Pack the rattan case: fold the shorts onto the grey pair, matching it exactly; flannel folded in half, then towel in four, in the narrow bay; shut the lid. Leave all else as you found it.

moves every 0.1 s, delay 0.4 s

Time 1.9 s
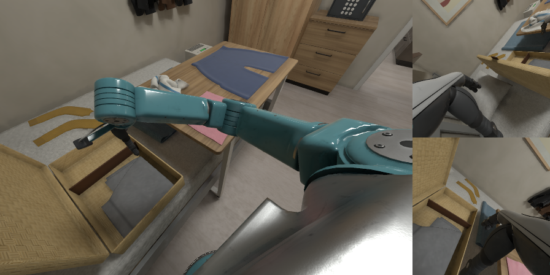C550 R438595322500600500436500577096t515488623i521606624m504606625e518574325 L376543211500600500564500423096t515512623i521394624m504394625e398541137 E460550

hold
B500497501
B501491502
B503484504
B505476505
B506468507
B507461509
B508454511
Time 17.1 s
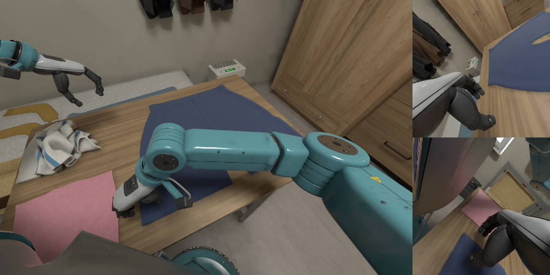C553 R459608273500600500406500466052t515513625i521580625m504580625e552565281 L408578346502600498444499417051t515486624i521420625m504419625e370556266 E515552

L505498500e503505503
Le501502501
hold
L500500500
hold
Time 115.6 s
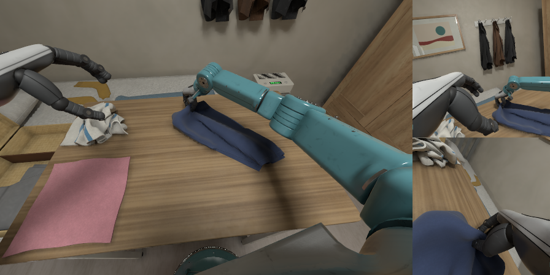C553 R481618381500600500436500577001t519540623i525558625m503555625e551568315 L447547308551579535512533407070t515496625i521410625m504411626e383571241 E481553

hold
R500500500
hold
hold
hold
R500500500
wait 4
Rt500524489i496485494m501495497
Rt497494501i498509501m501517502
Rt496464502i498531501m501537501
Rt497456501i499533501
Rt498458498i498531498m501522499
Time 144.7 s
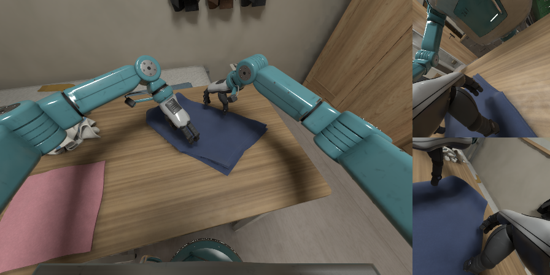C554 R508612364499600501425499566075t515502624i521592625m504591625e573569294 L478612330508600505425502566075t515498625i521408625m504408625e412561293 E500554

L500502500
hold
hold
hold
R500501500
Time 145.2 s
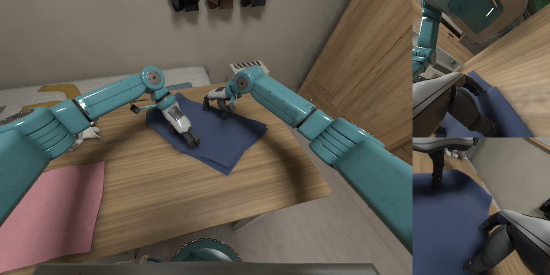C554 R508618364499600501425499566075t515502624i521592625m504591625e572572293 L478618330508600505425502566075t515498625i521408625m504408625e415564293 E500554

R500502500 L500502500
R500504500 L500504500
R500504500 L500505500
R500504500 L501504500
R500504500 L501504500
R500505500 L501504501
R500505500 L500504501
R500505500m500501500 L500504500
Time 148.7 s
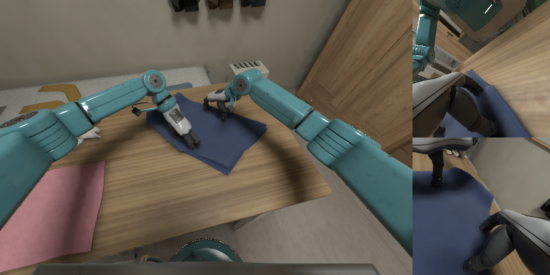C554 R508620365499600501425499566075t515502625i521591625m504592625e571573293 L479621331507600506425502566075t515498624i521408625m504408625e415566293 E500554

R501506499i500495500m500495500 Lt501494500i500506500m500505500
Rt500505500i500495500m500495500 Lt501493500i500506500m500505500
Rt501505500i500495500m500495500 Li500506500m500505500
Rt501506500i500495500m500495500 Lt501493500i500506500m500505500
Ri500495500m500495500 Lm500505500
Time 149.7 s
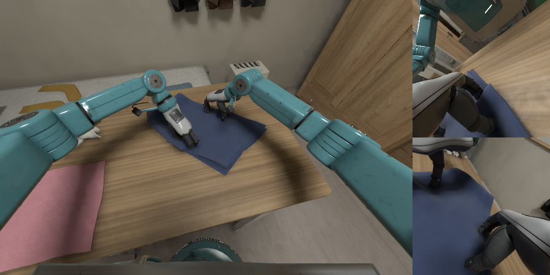C554 R508620364499600501425499566060t515505624i521580625m504580625e571573293 L479621331508600506425502566056t514491624i521418625m504422625e415566293 E500554

Ri500495500m500495500 Li501505500m500506500
Rt500507500i500495500m500495500 L499505501t501495500i501506500m500506500
Ri500494500m500496500 Lt501495500i500507500m500506500
Rt500506500i500494500m500496500 Lt501495500i500506500m500506500
Rt500506500i500494499m500496500 L500505500t500494500i500507500m500507500
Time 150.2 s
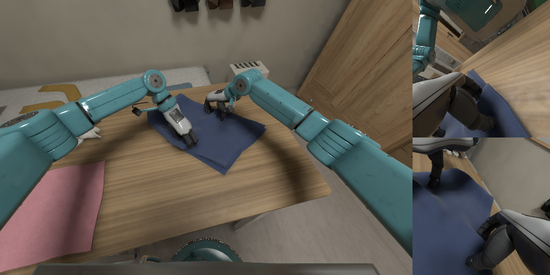C554 R508620364499600501425499566050t515509624i521575626m504574625e571573293 L479621331508600506425502566048t514488625i520422626m504427626e415566293 E500554

Rt500506500i500494499m500496500 Li500507499m500507499
Rt500506500i500494499m500496500 L499504500t501494500i500507500m500507499
R501505500t500507500i500496500m500496500 Lt501493500i500507500m500507499
Ri500496500m500496500 L499505500t501493500m500506500
R501506500t500507500i500496500m500496500 Lt501493500i500507500m500506500
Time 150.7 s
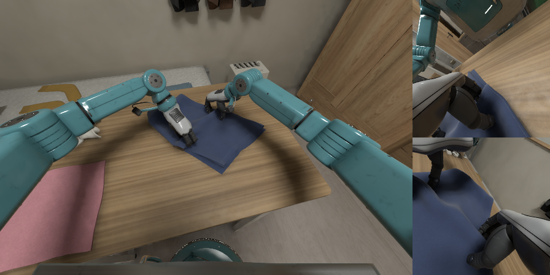C554 R508620364499600501425499566041t515513624i521569625m504568625e571573293 L479620331508600505425502566037t514485625i521430626m504435626e415566293 E500554

Rt500507500i500495500m500496500 Lt501492499i500507499m500506499
Rm500496500 Lt501492499i500507499m500507499
Rt500507500i500495500m500496500 L499505501t501492499i500507499m500507499
Rt500507500i500495500m500496500 Lt501493500i500506500m500506500
R501506500t500508500i500495500m500496500 Lt501493500i500506500m500507499
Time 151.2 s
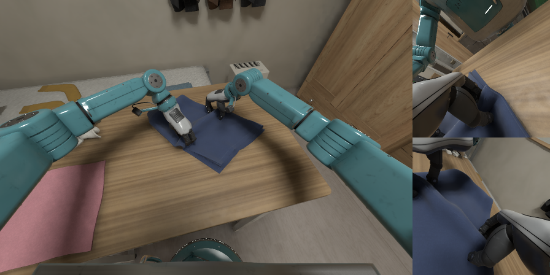C554 R508620364499600501425499566031t515517624i521563625m504563625e571573293 L479620331508600505425502566023t514479625i521438626m504443626e415566293 E500554

Rt500505500i500494500m500496501 L498505501t501493500i500501500
Rt500502499i500494499m500496500 Lt500496499i500504499m501504498
R501506500i500493499m500495500 Lt502481495i499513495m501508496
Ri500493499m500494499 Lt503468488i498522491m502513493
Rm500495500 Lt505460482i498526486m502516491
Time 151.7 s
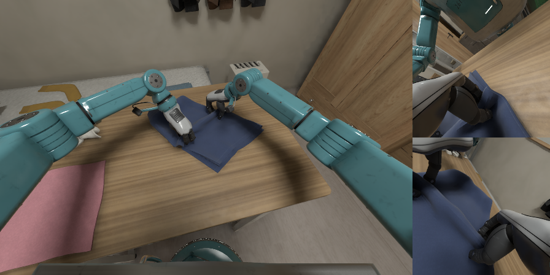C554 R508620364499600501425499566021t515521625i521558626m504557625e571573293 L479620331508600505425503566011t515473625i521445626m503449627e415566294 E500554

Ri500494499m500495500 Li498524487
Rm500495500
Rt501511499i499494498m500498499
Rt503526494i498486494m500494496 Lt505463482i498524487
Rt504538487i497479488m501490493 Lt505462482i498525487
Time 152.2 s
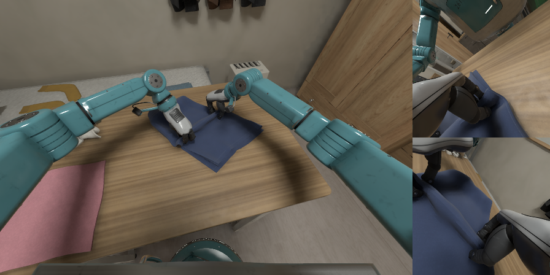C554 R508620364499600501425499566016t514520624i521551626m504551626e571573293 L479620331508600505425503566002t515469624i521450625m503452626e415566293 E500554

R502507500t505539484i496476486m501487493
Ri496477487
Rt505538484m503488494
Rm502487493 L498505501
Rt505539484
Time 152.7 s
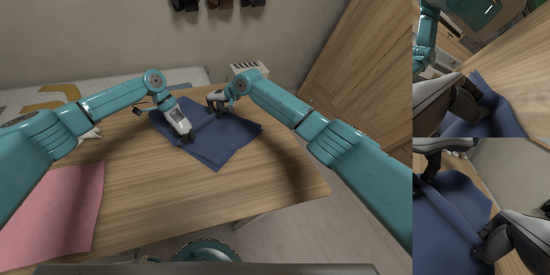C554 R507620364499600501425498566005t515527624i522546624m503548624e571573293 L479620331508600505425502566002t515468624i521450625m503451626e415566293 E500554

R503507500
Rt505539483
hold
R502507500
R502506500 L498504501
R502503500 L498501501
R502498500 L498496501
R502490500 L499488500
R502482500t505539483 L499481500
R501475500 L500475500
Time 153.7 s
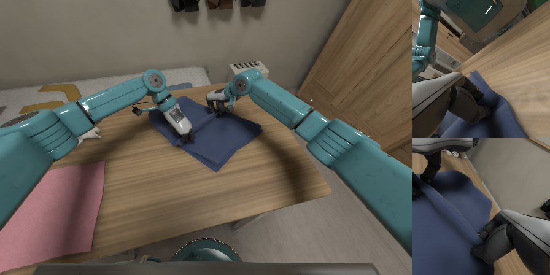C554 R507620364499600501425499566004t514528624i521546624m504547625e571573293 L479620331508600505425503566002t515468624i521450625m503451626e415566293 E500554

R500472500 L500472500
R500471501 L500471500
R500471501 L500472500
R500471500 L500472500
R500471500 L500471500e498484503
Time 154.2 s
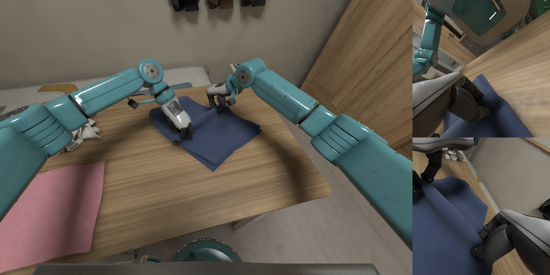C554 R508612364499600500425499566003t514528624i521546624m504547625e573571294 L479611330508600505425502566002t515468624i521450625m503451626e414563294 E500554

R500471500 L500471500e499483503
R500471500 L500471500e500484503
R500472500 L500472500
R499471501 L500472500
R499471501 L501471500
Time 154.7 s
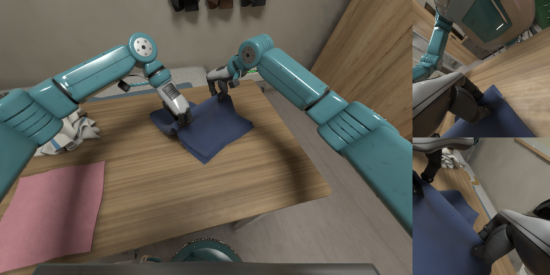C554 R508597364499600500425499566003t514528624i521546624m504548625e573564296 L479596330508600505425502566002t515468624i521450625m503451626e413556295 E500554

R500471500 L500471500
R500471500 L500471500
R500471500 L500471500
R499471500 L500471499
R500471500 L500471499e503482502
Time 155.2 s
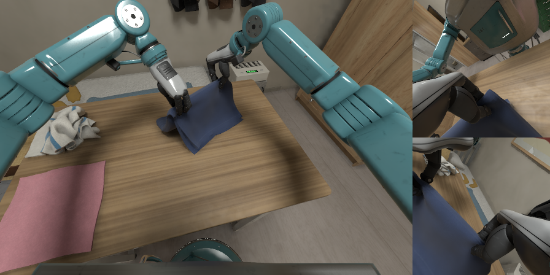C554 R508582364499600500425499566003t514528624i521546624m504548625e573557298 L479581331508600505425502566002t515468624i521450625m503451626e413549296 E500554

R500471500 L500471500
R500471500 L501471500
R500471500 L501472500
R500472500 L500472500
R500474500 L500474500
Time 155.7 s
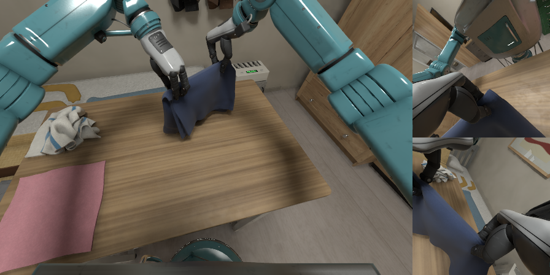C554 R508567364499600500425499566003t514528624i521546624m504548625e571548300 L479566330508600505425502566002t515468624i521450625m503451626e415541298 E500554

R499477501e495481500 L500477500
R500483500 L500482500
R500488500 L500488500
R500494500 L500494500
hold
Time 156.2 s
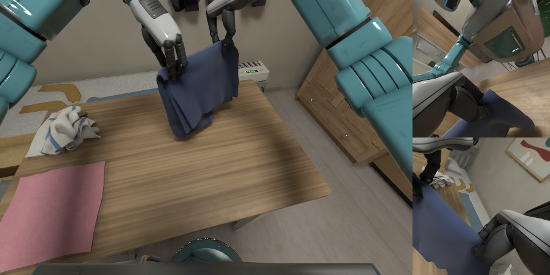C554 R508553364499600500425499566003t514528624i521546624m504548625e567539301 L479552330508600505425503566002t515468624i521450625m503451626e418533298 E500554

R500499500
hold
hold
hold
hold
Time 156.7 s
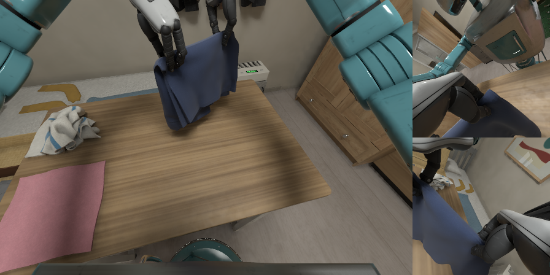C554 R508548364499600500425499566003t514528624i521546624m504548625e566535301 L479548331508600505425503566002t515468624i521450625m503451626e420530298 E500554

hold
hold
hold
hold
hold
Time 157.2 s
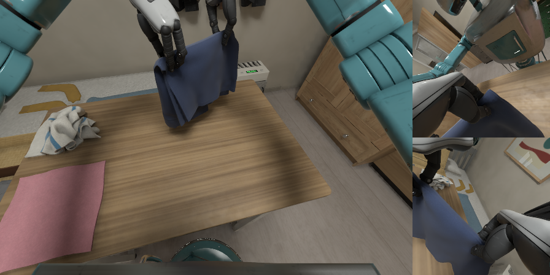C554 R507548364499600500425499566003t514528624i521546624m504548625e566534301 L479548331508600505425503566002t515468624i521450625m503451626e420530298 E500554

hold
hold
hold
hold
hold
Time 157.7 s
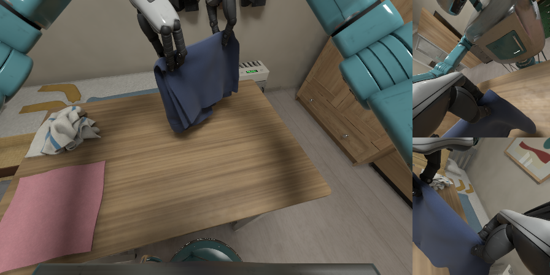C554 R507548364499600500425499566003t514528624i521546624m504548625e566534301 L479548331508600505425503566002t515468624i521450625m503451626e420530298 E500554

hold
hold
hold
hold
hold
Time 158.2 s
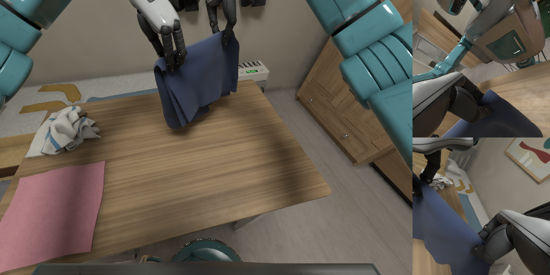C554 R507548364499600500425499566003t514529624i521546624m504548625e566534301 L479548331508600505425503566002t515468624i521450625m503451626e420530298 E500554

hold
hold
hold
hold
hold
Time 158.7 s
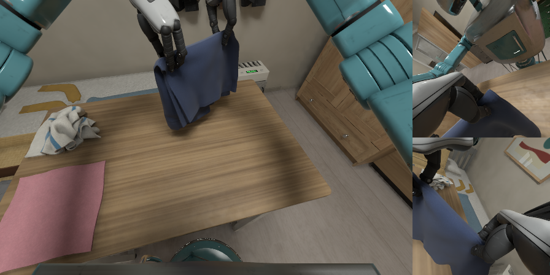C554 R507548364499600500425499566003t514529624i521546624m504548625e566534301 L479548331508600505425503566002t515468624i521450625m503451626e420530298 E500554

hold
hold
hold
hold
hold
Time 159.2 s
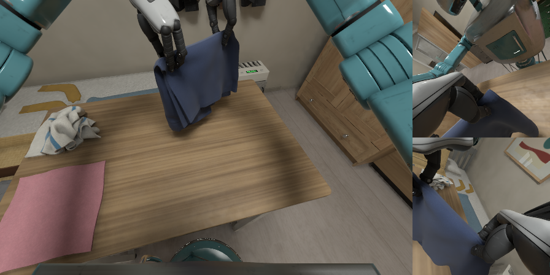C554 R507548364499600500425499566003t514529624i521546624m504548625e566534301 L479548331508600505425503566002t515468624i521450625m503451626e420530298 E500554

hold
hold
R500499499500499500500 L501499499501499501500
R499498499500498500500 L501498497501498502500
R498497498501497500500 L502496495502497503500
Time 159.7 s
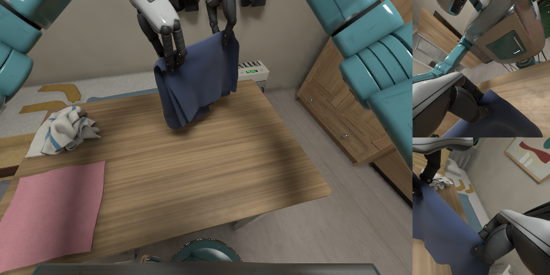C554 R507548364499600500425499566003t514529624i521546624m504548625e566534301 L479548331508600505425503566002t515468624i521450625m503451626e420530298 E500554

R496496498501496501500 L502496494502496503500
R496495497501495501500 L503496493503495504500
R496494496501494501500 L503495492503495505500e495491497
R495494496501494502500 L503494491503494505500e495490497
R495494496500494502500 L503494491503494504500e495491497
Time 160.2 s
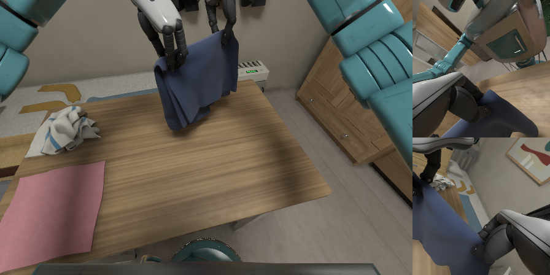C554 R507548364499600501423499563003t514529624i521546624m504548625e566534301 L480547329504600507423499564002t515468624i521450625m503451626e419529298 E500554

R495495497500494501500 L503495492503494504500
R495494496501494501500 L503495492503494505500
R496494496501494501500 L503495492503494505500
R496494496501494502500 L504494492503494505500
R495495497501494502500 L503495492503494505500i497525487
